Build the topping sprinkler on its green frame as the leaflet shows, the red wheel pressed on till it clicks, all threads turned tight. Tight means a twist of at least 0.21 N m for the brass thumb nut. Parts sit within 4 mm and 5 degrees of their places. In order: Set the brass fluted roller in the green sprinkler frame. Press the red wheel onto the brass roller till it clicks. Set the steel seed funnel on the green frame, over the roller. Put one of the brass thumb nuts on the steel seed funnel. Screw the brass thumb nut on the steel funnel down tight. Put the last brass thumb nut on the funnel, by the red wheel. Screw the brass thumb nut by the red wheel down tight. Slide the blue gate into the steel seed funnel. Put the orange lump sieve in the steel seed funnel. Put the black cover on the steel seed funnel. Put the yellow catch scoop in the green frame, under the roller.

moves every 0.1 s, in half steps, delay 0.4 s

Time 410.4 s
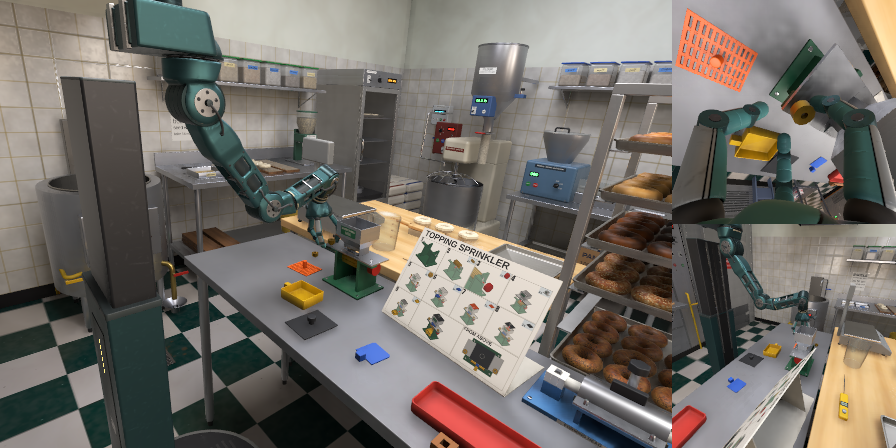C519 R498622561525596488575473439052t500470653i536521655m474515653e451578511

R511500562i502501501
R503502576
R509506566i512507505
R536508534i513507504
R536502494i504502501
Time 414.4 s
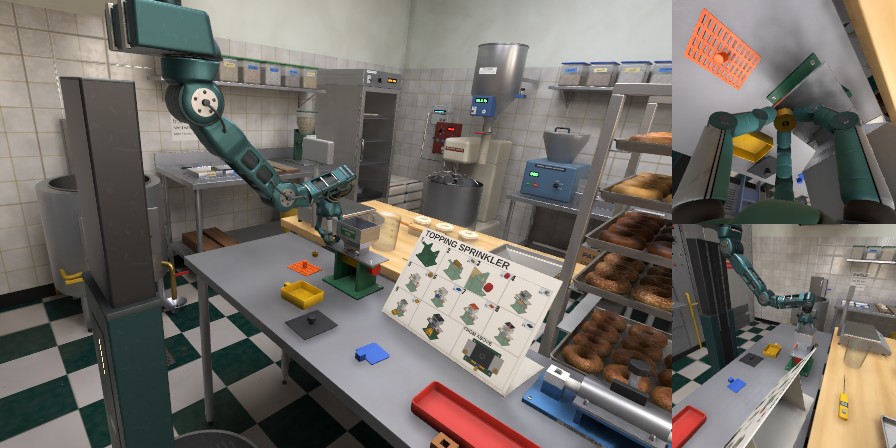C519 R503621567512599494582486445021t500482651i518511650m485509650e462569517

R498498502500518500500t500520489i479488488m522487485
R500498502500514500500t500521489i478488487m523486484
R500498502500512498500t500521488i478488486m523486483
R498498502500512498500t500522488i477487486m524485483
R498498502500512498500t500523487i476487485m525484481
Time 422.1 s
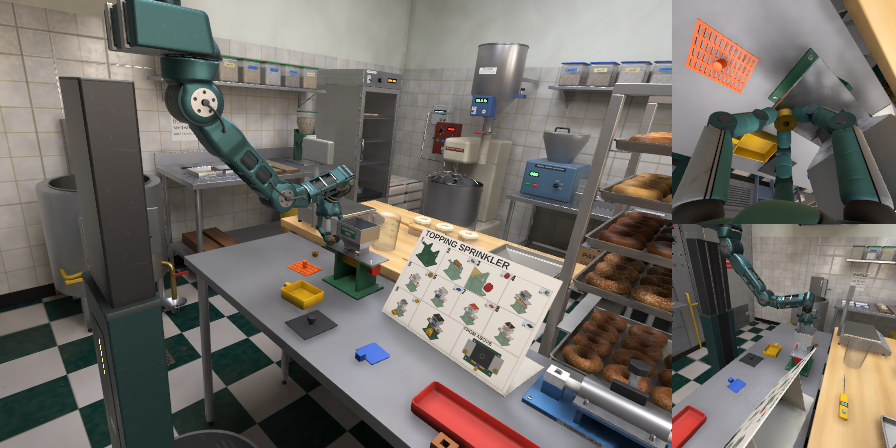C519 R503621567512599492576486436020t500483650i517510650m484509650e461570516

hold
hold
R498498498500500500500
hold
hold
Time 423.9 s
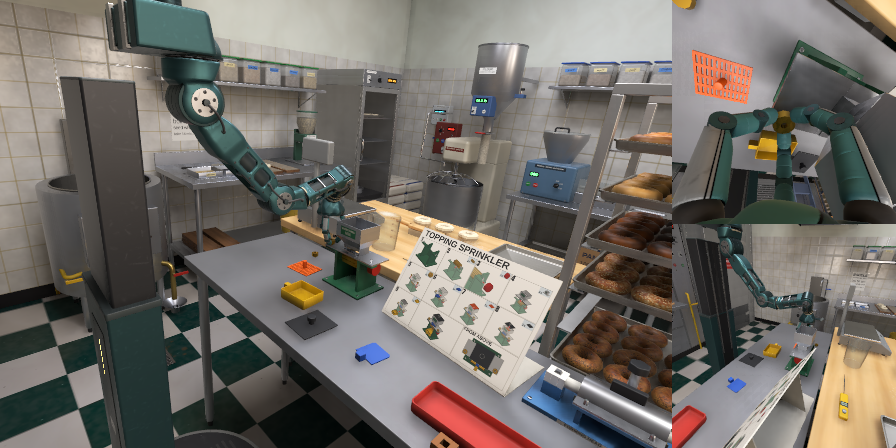C519 R503621568510599490559486420021t500482649i515509650m481511652e460571515

hold
Rt500502499i497499498
R498500498
Ri497498498
R498490498t500502499
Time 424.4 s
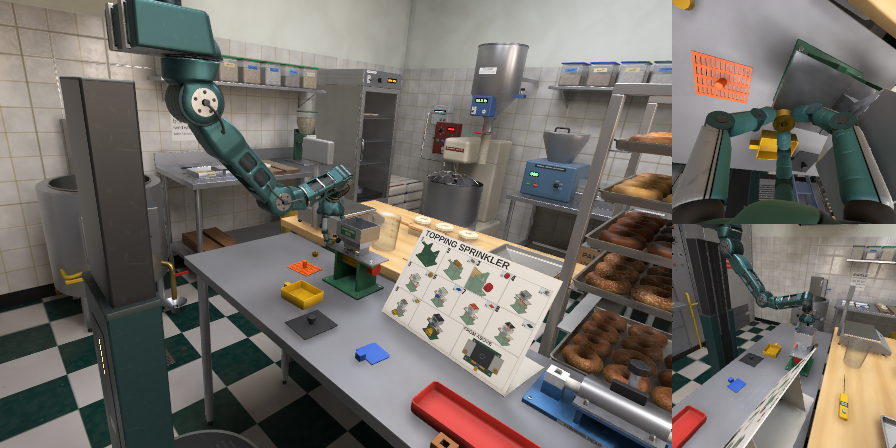C519 R503621568510599490558486419025t500481649i517510650m481511652e460571515

R498478500500502498500t500500499i498499498m499501500
R497466514500508498500
R495462530502516498500i500500499
R494462552506530498500t500496502i505503502m497501500
R489466569510540498500t500494503i507504503
R486470587512550497500t500494503i506504503m497501500
R482476595514556497500t500496502m498501501
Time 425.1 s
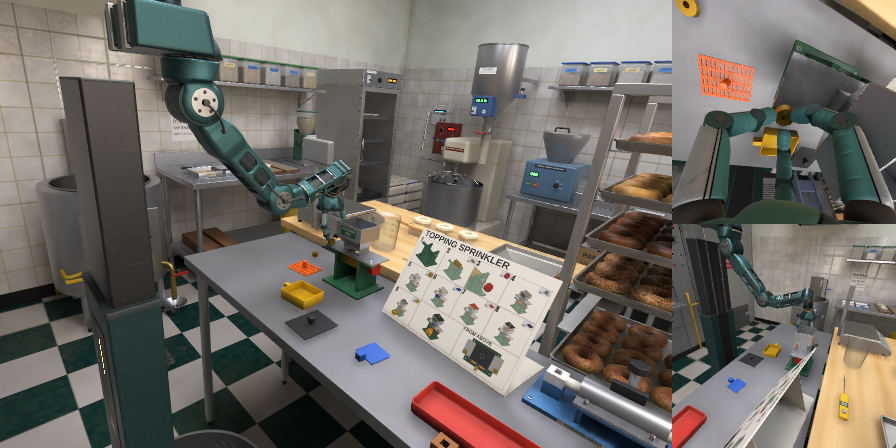C519 R503615571510599490552486416024t500481648i515509648m480512652e460570517

R480478589516552497500t500497501i502501501
R482482579514546497500t500498501
R487486561512538497500i501501501
R490492542510526498500
R495496524506514500500
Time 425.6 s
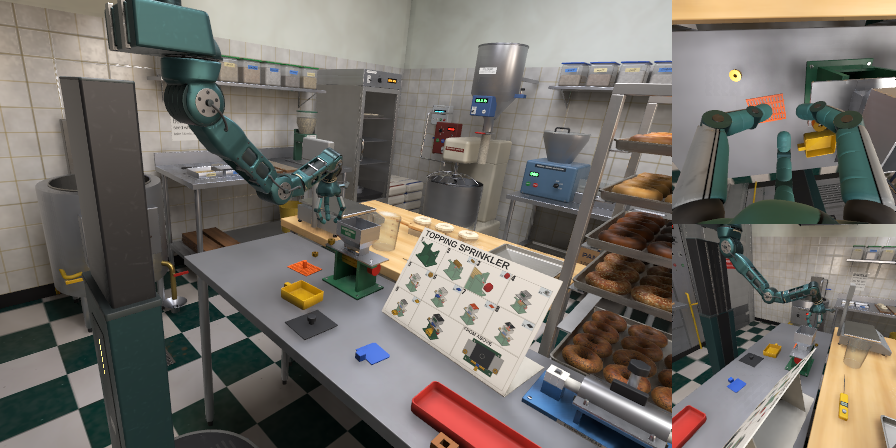C519 R499607593509600497510496401036t500474652i522513652m476514652e456565527

hold
hold
R500500498
hold
hold
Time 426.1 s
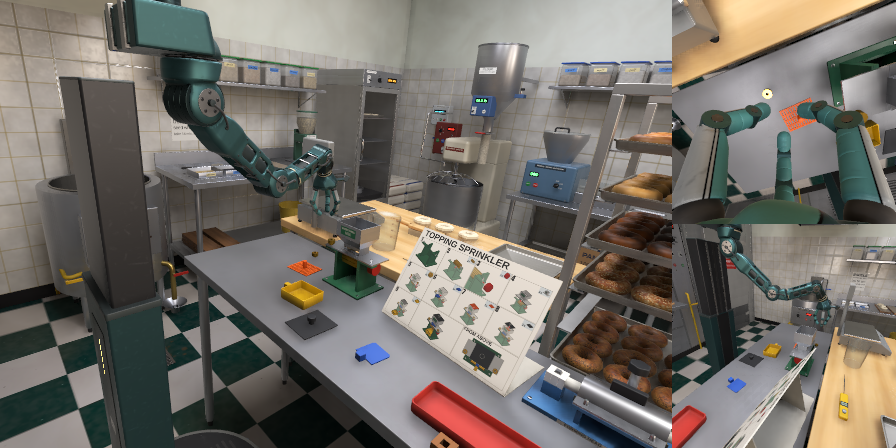C519 R496605604509600501488502401038t500473652i524514653m476514652e454563531

R500502500
R500512500e498512500
R500526498e498528500
R500540498e498540500
R500548500e498544500
R500552502e498544500
R500548500e498544500
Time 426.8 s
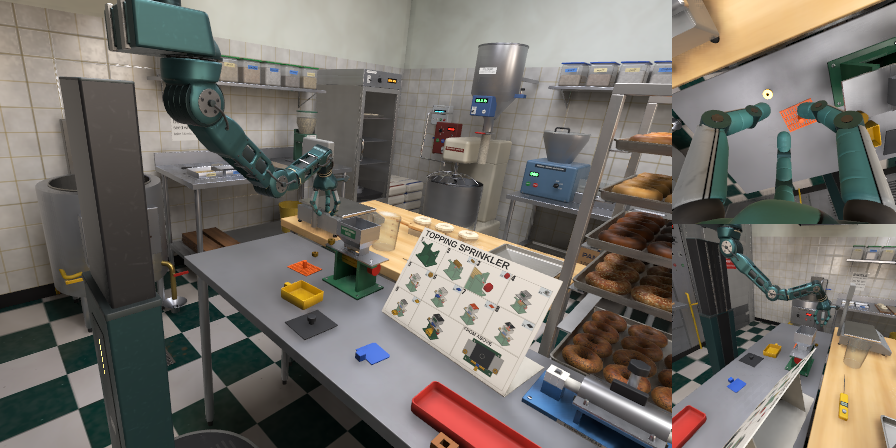C519 R496606604509600502488503401038t500473652i524514653m476514652e454564531

R500540500e498542500
R500538500e500542500
R500542500e500542500
R500542500e500542500
R500540500e500542500
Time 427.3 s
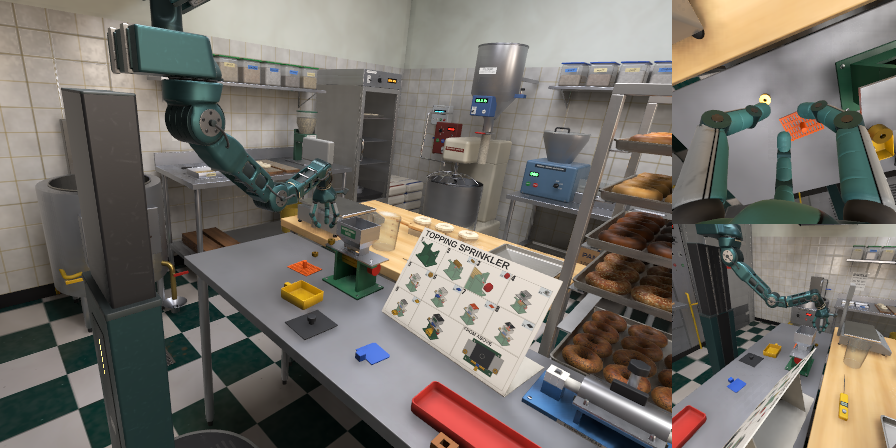C519 R496620603509600501489502401038t500473652i524514653m476514653e454577531

R500538500e500542500
R500530500e500540502
R500518500e500528502
hold
hold
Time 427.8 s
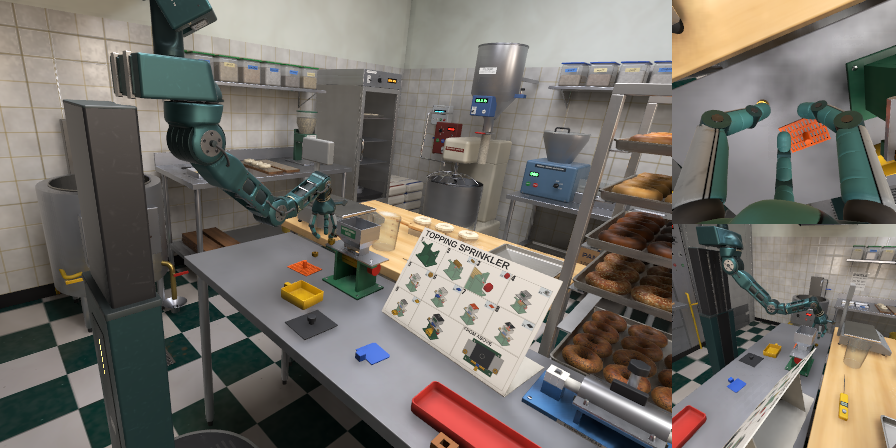C519 R496631603509600501489502401038t500473652i524514653m476514652e454589531

hold
hold
R490514508500506502500
R481526517500512506500
R473536523498516508500
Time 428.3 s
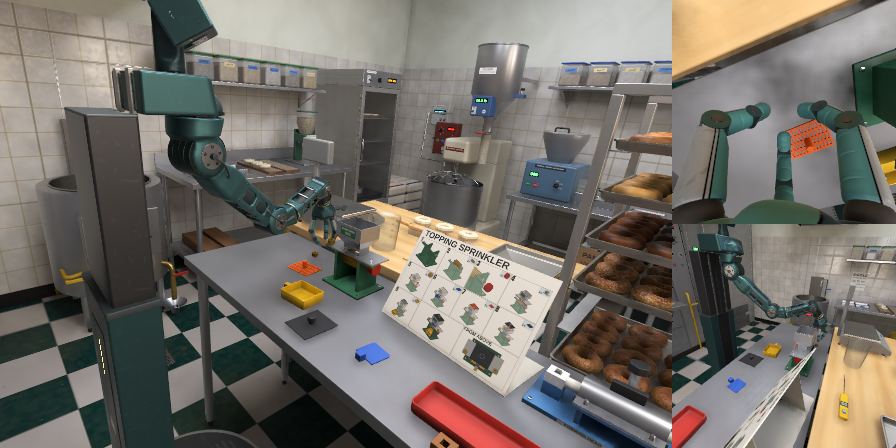C519 R496634603509600502488503401038t500473652i524514653m476514653e454592531

R469538525498518508500
R469536523500518508500
R477528519500514506500
R486516511500508504500
hold
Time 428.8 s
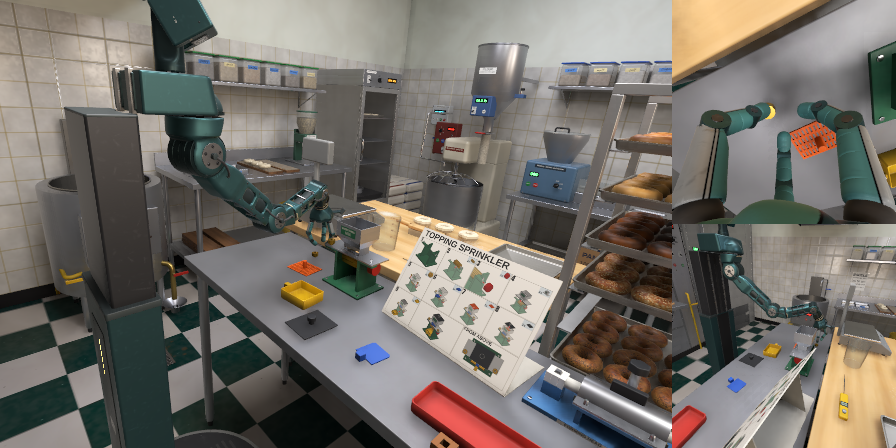C519 R492640607504600500479501402038t500473652i524514653m476514652e451591534

hold
hold
R500508500
R500518500
R500528502
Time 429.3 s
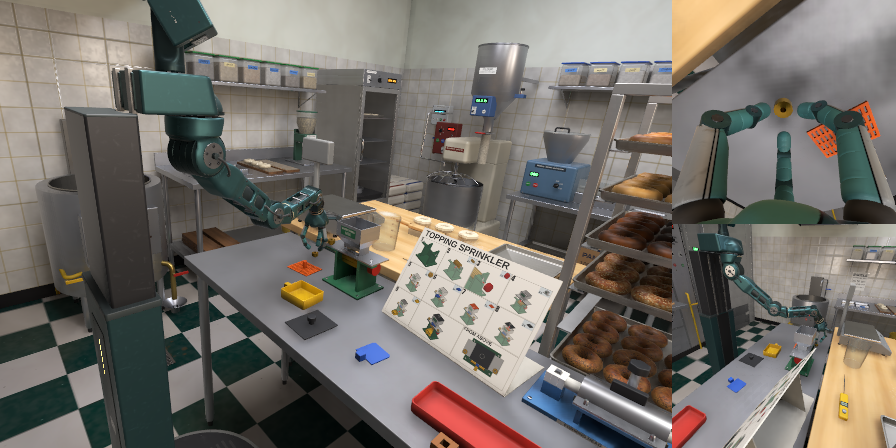C519 R487645611500600500471500404038t500473652i524514653m476514653e450590536

R500534502
R500530500
R500522500
hold
hold
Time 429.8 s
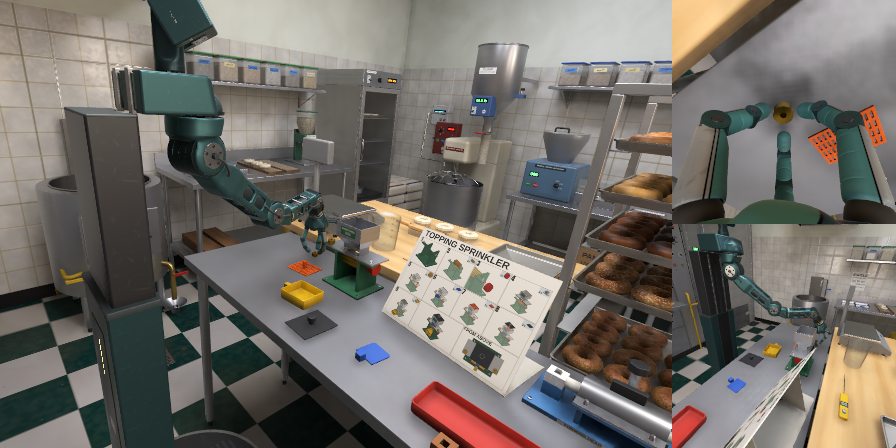C519 R487651611500600500471500404038t500473652i524514653m476514652e450590536

hold
Rt500503500i497498500m502499500
Rt500505500i495497500m504497500
Rt500505500
Rt500505500i495497500m504497500
Rt500505500i495497500m505497500
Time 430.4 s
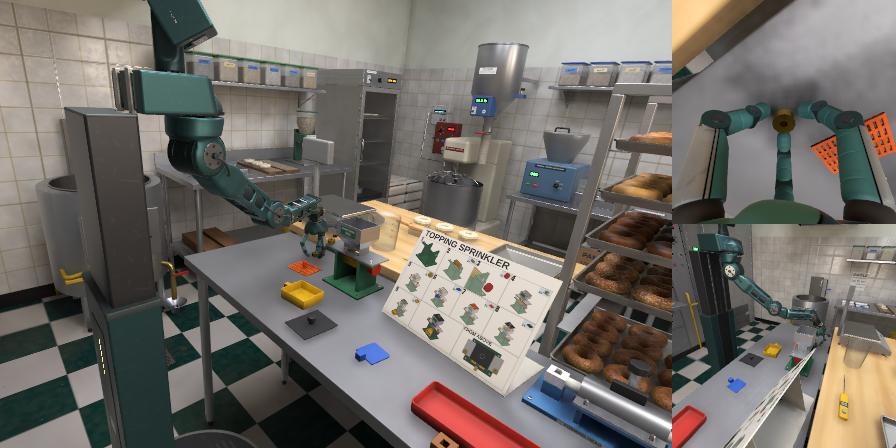C519 R487654611500600500471500404037t500473652i523513653m476514653e450589536

Rt500505500i495497500
Rt500501500i499499500m501499500
Rt500505497i493496496m507496496
R500502500t500510495i487492492m513493493
Rt500514494i483490490m517490491
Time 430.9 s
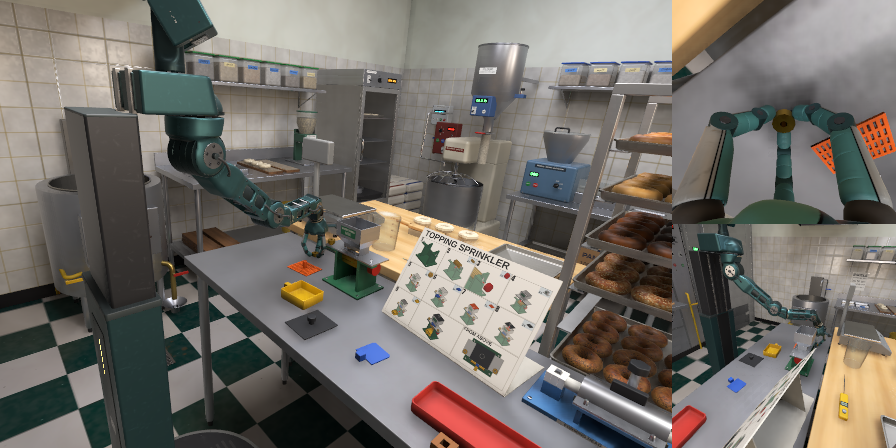C519 R487654611500600500471500404024t500480653i517510654m482511653e450589536

Rt500513494
Rm515491492
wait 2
R500490500
R500482500
R500476500
R500474498
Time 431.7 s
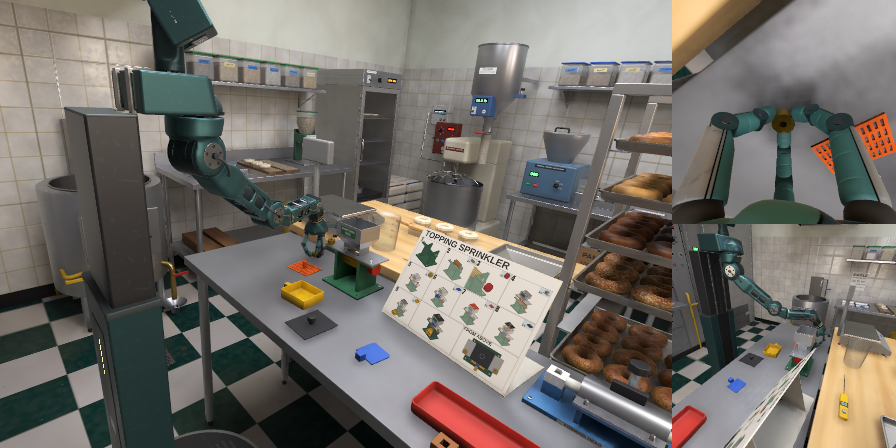C519 R487654611500600500471500404021t500481652i516509652m483510652e450589536

R500474500
R500480500
R500488500
hold
hold
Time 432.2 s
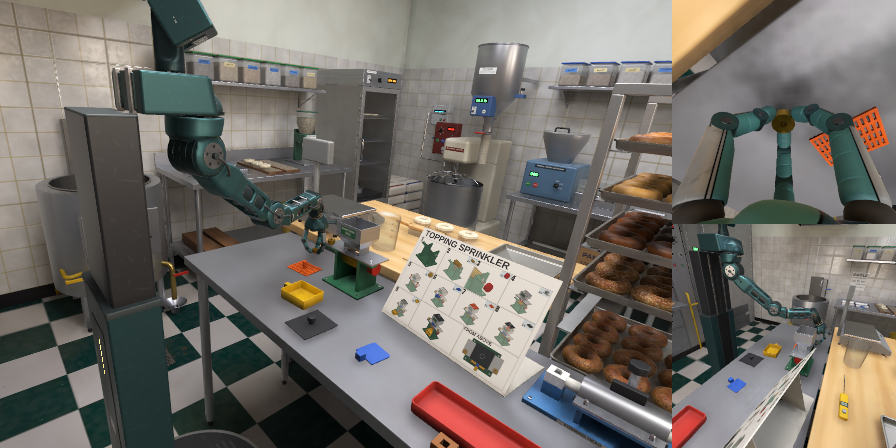C519 R487648611500600500471500404021t500481652i516509652m483510652e450590536

R500498500
R500490500e500494500
R500478500i485490492m514491492e500480498
R500464500e500466498
R500452500e500460500
R500450500e500460500
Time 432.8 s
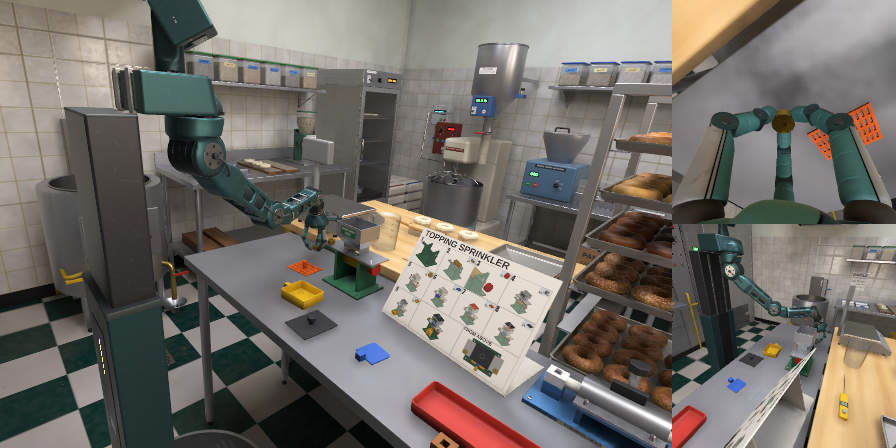C519 R487646611500600500471500404021t500481652i516509652m483510652e450589536

R500456500i486490492m514491492e500462500
R500464500i486490492m514491492e500464498
R500464500i486490492m514491492e500464498
R500466500i486490492m514491492e500464498
R500464500i486490492m514491492e500464498
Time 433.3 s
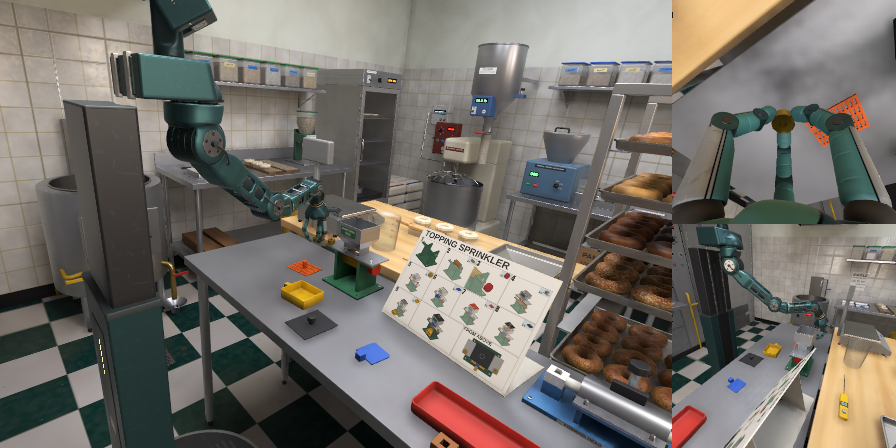C519 R487635611500600500471500404021t500481652i516509652m483510652e450580536

R500464498i486490492m514490492e500464498
R500462500i486490492m514490492e500462498
R500464500i486490492m514490492e500462498
R500464500i486490492m514490492e500462498
R500472500i486490492m514490492e500462498
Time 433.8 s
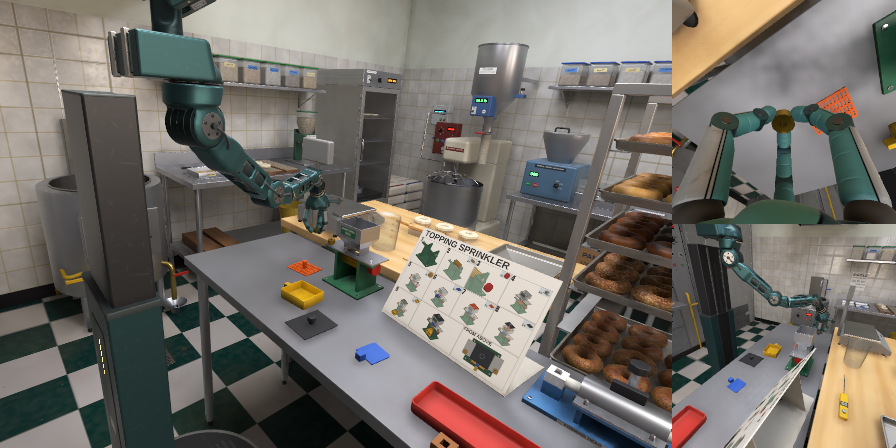C519 R487625611500600500471500404021t500481652i516509652m483510652e450570536

R500486500i486490492m514490492e500474498
Ri486490492m514490492e500490498
Ri486490492m514490493
Ri486490492m514490493
Ri486489492m514490492
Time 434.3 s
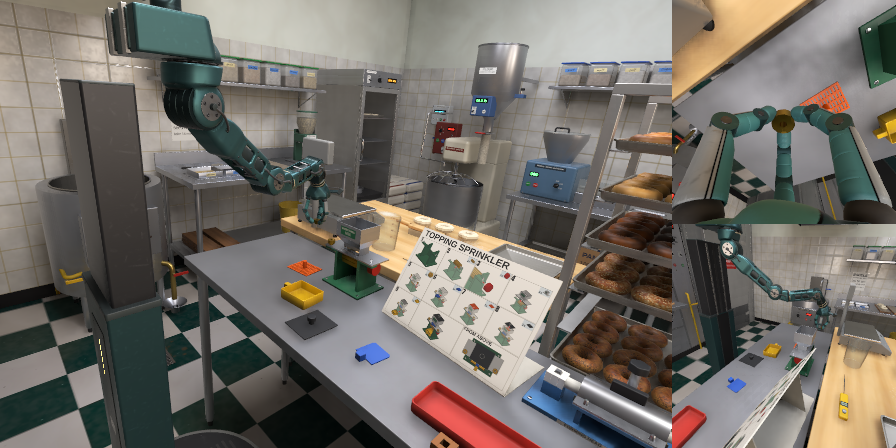C519 R487617611500600500471500404021t500481652i516509652m483510652e450561536

Ri486489492m514490492
R512496493502502500500i486489492m514490492
R525492485502504498500i486489492m514490492
R545488470504506498500i486489492m514490492
R562482459504508498500i486489492m514490492
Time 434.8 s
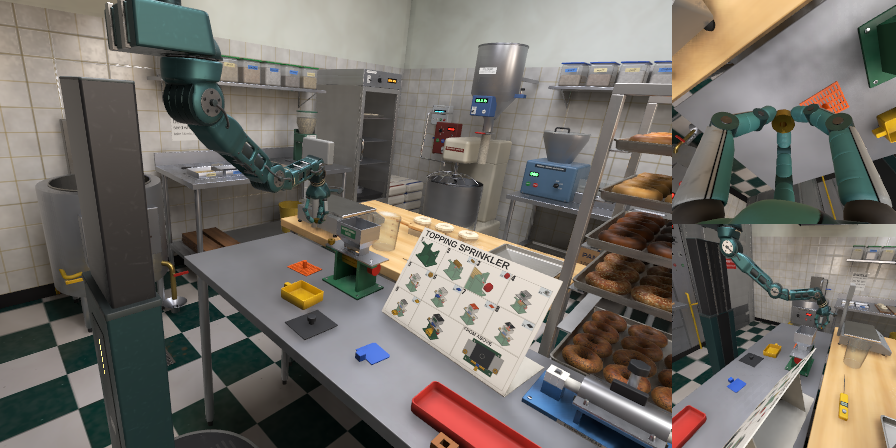C519 R487617611500600500471500404021t500481652i516509652m483510652e450560536

R578474450508510496500i486489492m514490492
R586464444514510493500i486489492m514490492
R587456440516510491500i486489492m514490492
R585448440518510491500i486489492m514490492
R583448440518510489500i486489492m514490492
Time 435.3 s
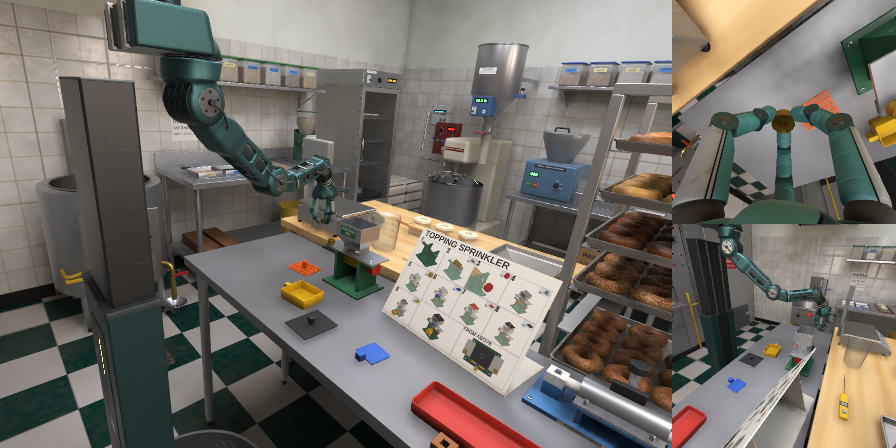C519 R499613604502600503466504406021t500481652i516509652m483510652e455563530

R583452440515510487500i487489492m514490492
R583458436509510488500i487489492m514489492
R585466428504510490500i487489492m514489492
R581474422500512490500i487489492m513489492
R576482417496512490500i487489492m513489492
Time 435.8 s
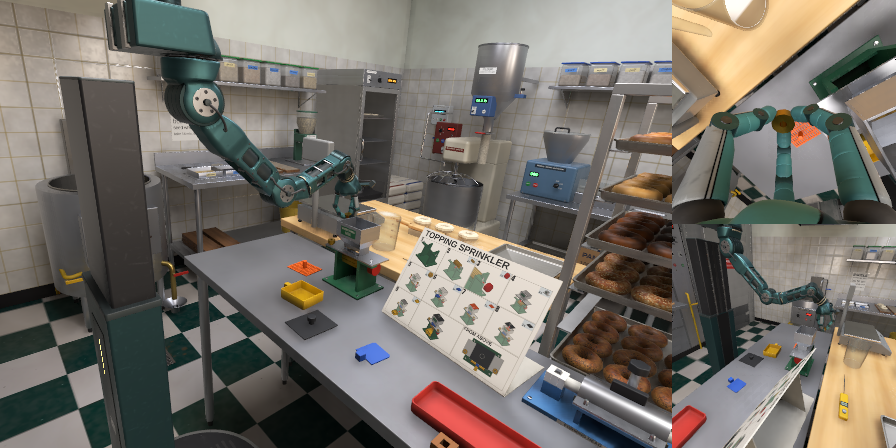C519 R520602590511598517459520411021t500481652i516509652m483510652e461567520

R570490411494510492500i487489492m513489492
R564494407492510494500i487489492m513489492
R554504402490510496500i487489492m513489492
R543512398490508498500i487489492m513489492
R524526403488504505500i487489492m513489492
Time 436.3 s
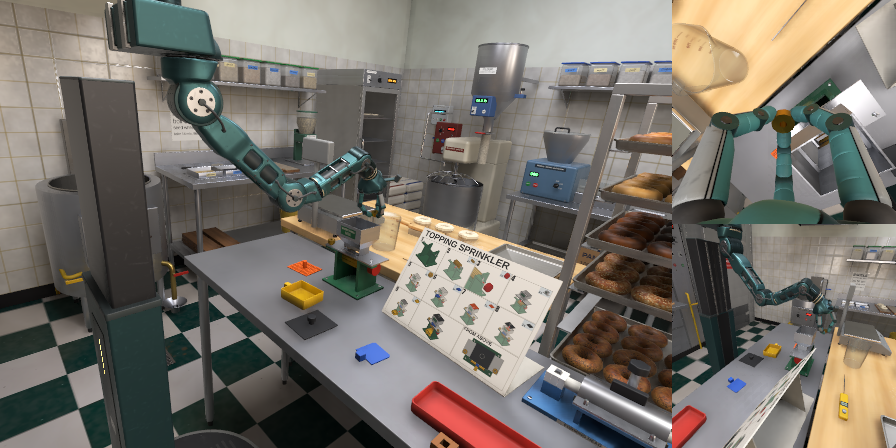C519 R545593567523596518452527417021t500481652i516509652m483510652e471566509

R502540412486498511500i487488492m513489492
R475552431489494517500i487488492m513489492
R452560452489490521500i487488492m513489492
R439562473491486520500i487488492m513489492
R435556489495484520500i487488492m513489492
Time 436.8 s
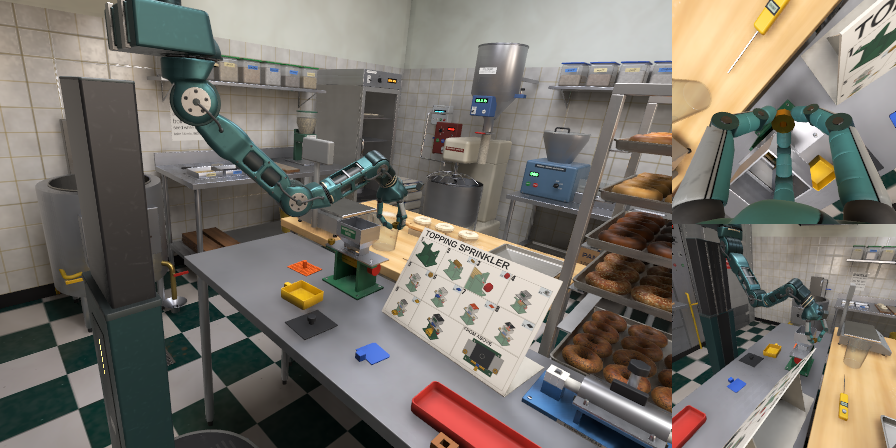C519 R556597540524597507447519418021t500481652i516509652m483510652e475567498

R444544499497486518500t500513493i487488492m513489492
R456530502499490514500i487488492m513489492
R474516503498494508500i487488492m513489492
Ri487488492m513489492
R500500500i487488492m513489492
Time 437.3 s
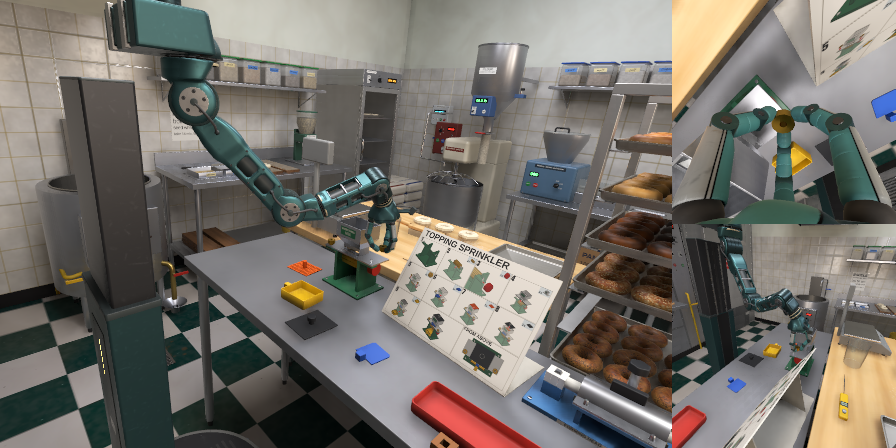C519 R542613531506600501455504411021t500481652i516509652m483510652e469573494

Ri487488492m513489492
R500500500i487488492m513489492
R500502500t500513494i487488492m513489492
R498504500500500502500i487488492m513489492
R498508502i487488492m513489492
R500510502i487488492m513489492
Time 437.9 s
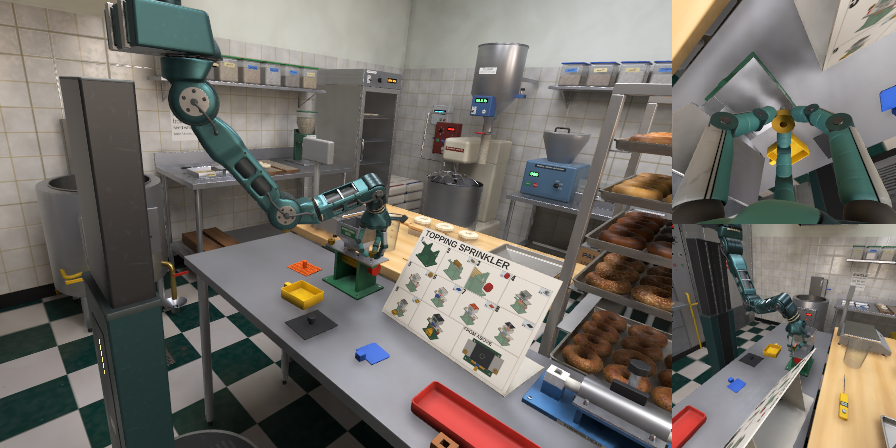C519 R537616531501600501458501409021t500481652i516509652m483510652e468574494

R500510500i487488492m513489492
R500510500i487488492m513489492
R500512500i488488492m513489492
R500510500i488488492m513489492
R500508500i488488492m513489492
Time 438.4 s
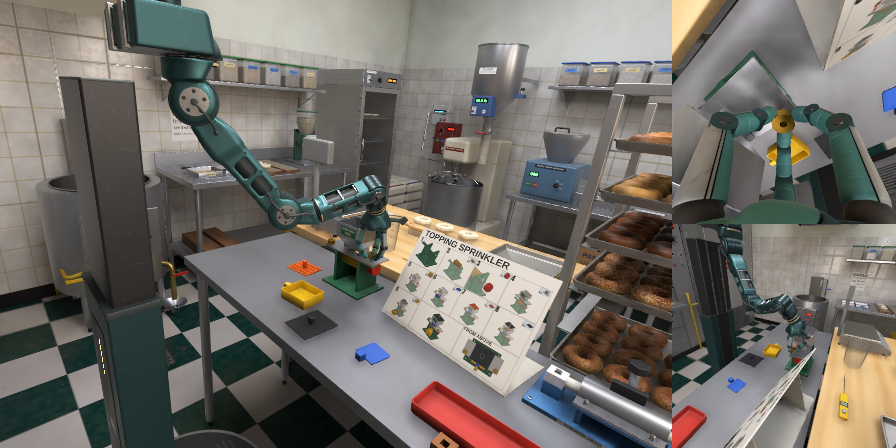C519 R537618531500600501458500409021t500481652i516509652m483510652e468574494

R500506500i488488492m513489492
Ri488488492m513489492
Ri488488492m513489492
Ri488488492m513489492
R502500500i488488492m513489492
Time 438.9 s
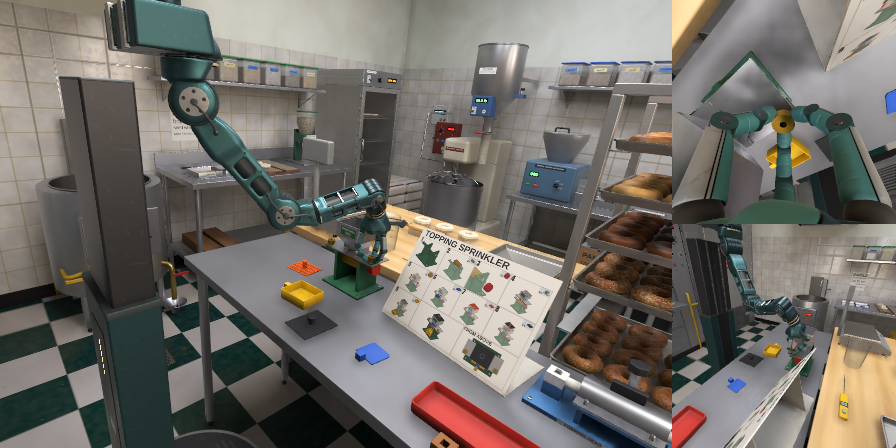C519 R537620531500600501458501409021t500481652i516509652m483510652e468574494

R500500500i488488492m513489492
Ri488488492m513489492
Ri488488492m513489492
Ri488488492m513489492
Ri488488492m512489492
Rt500509497i492492496m508492496
Rt500502499i498498499m502498499
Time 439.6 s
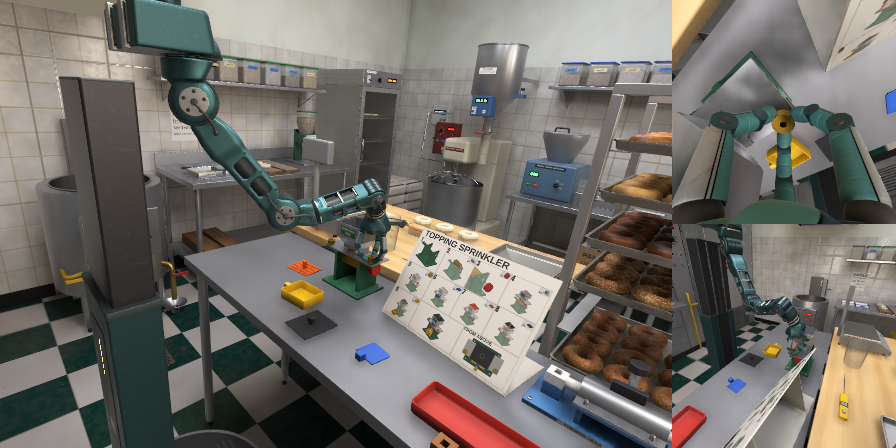C519 R537620531500600501458501409022t500480652i516509652m483510652e468574494

Rt500499500i501500500m499500500
Rt500499500i501501500m499501500
Rt500498500i501501500m499501500
Rt500498500i502501500m498501500
Rt500493500i507504500m494504500
Rt500492500i508505500m493504500
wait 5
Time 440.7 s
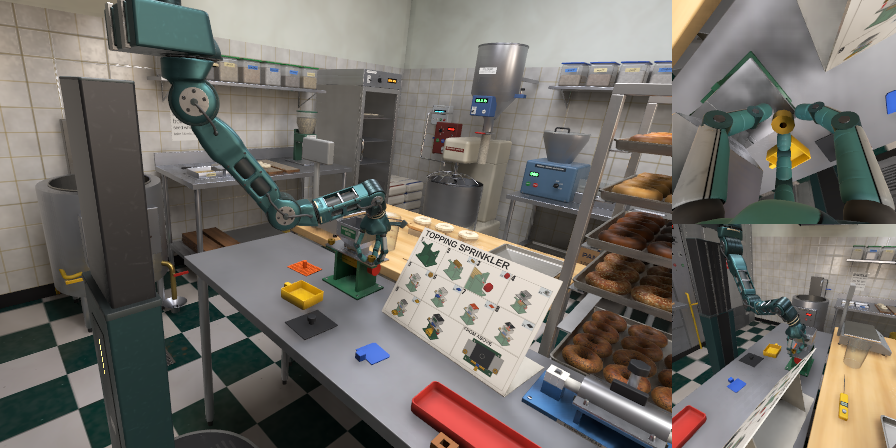C519 R537620531500600501458500409039t500472652i524514652m476514652e468574494

hold
R498500500504512506500
R496500502509522512500
R494498500511528516500
R494498500513530515500
R494498500511530516500
R492498502509526514500
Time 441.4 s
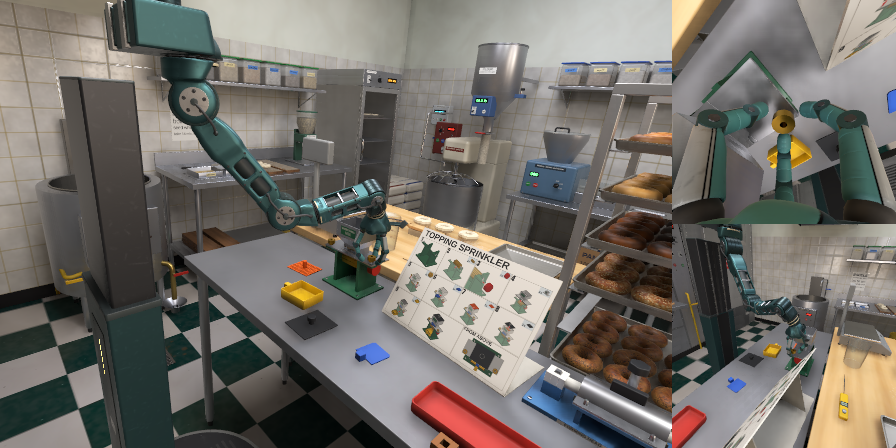C519 R536620531497600503453501412043t500470652i526515652m474515652e468574494

R484498505506514508500
R476500503502504502500
R483500481
R498500452
R521500439
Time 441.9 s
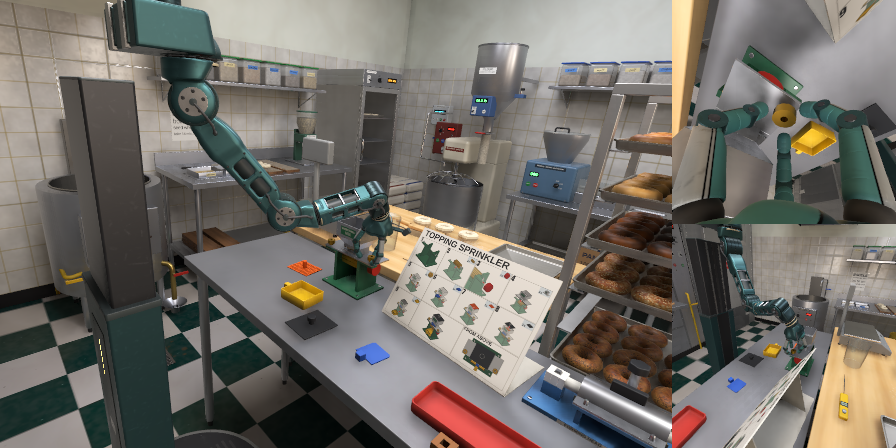C519 R534620532486598515432501427043t500470652i526515652m474515652e467575492

R535504434
R505504442t500514497
R468500463t500513497
R466498510t500503499
R478498551t500499501
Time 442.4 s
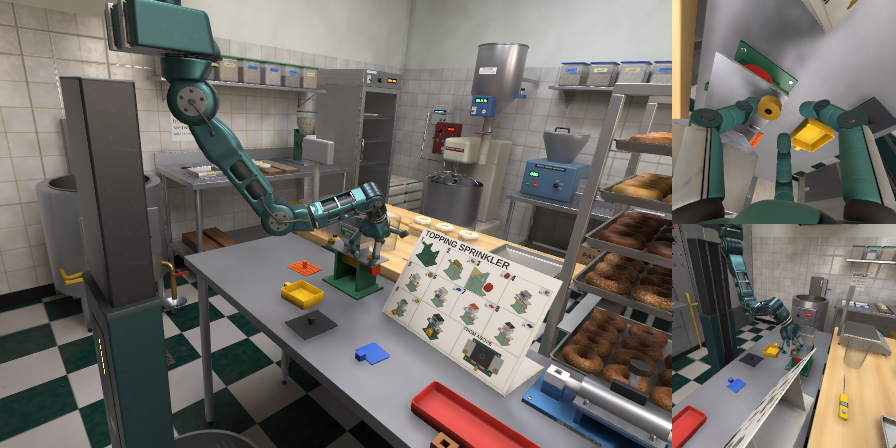C519 R534620525486598515432502427051t500459654i526515652m474515652e468575487

R477502567t500497501
R473502565
R500504552t500487504
R531504529
R531500487t500498500
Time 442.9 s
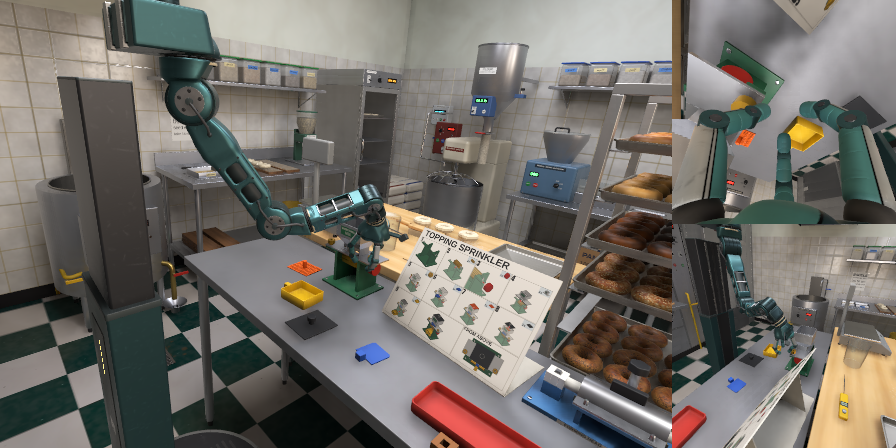C519 R530620522486598515431501427039t500476650i526515652m474515652e464578487

R518498451t500501500
R521498437
R531500435t500507499
R501502444t500514497
R468500465t500512497
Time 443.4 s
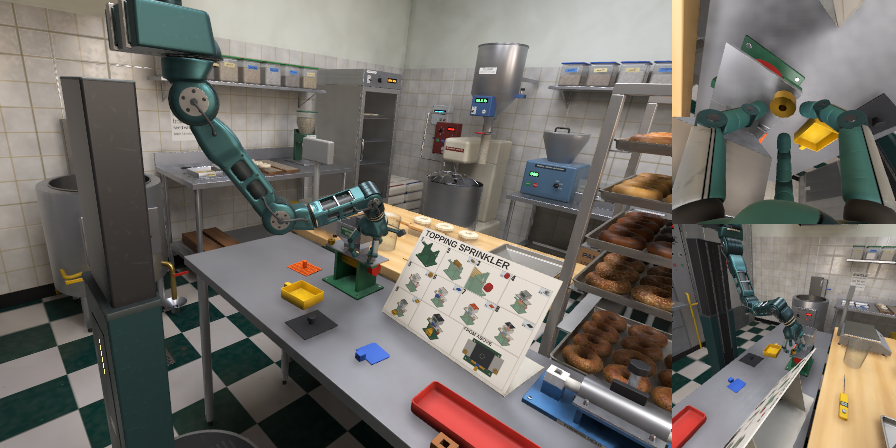C519 R531620531485598515432501427045t500468653i526515652m474515652e465577491

R468500509t500502499
R480500551t500499500
R477500565
R469500567t500493502
R499504556t500487505
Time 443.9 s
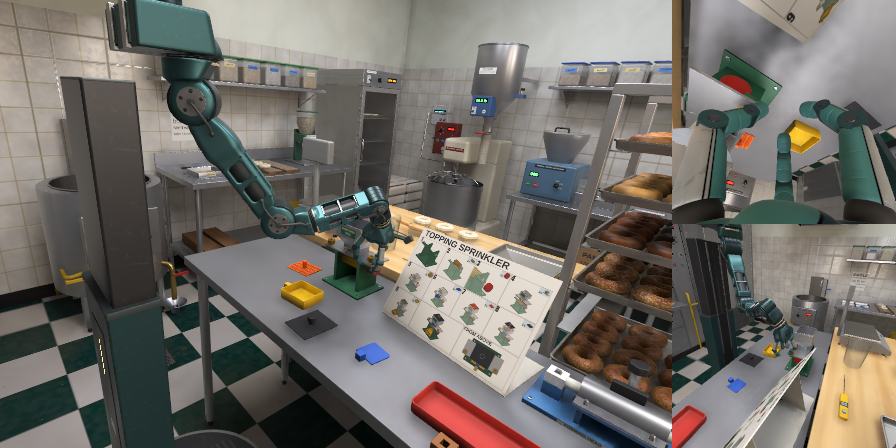C519 R532620518486598516431502427042t500472652i526515652m474515652e464578486

R531504531t500491503
R531500487t500498501
R518500449t500501500
R521500437
R531500435t500507498
